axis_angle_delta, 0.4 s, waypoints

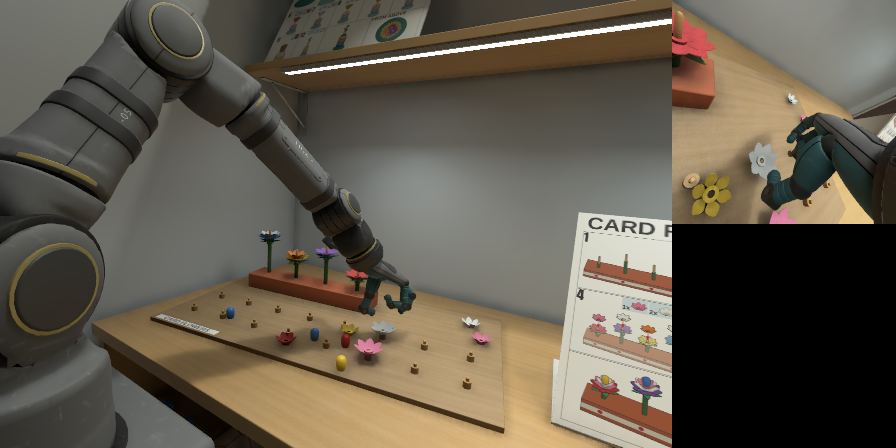R 538 -101 56, 0 0 -100, 74 -67 0, 28, tips 13 11 90, 13 68 91, 5 37 62. Base. Camera -11 -340 314, 83 54 -16, 55 -83 5

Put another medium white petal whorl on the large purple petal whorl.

position: 0.0 0.1 -2.9; rotation: -0.80 0.44 0.41 0.2; gripper: 2.9; thumb: -0.1 0.0 0.0; index: 0.0 0.0 0.0; middle: 0.0 0.0 0.0
base: 0.0 0.0 0.0
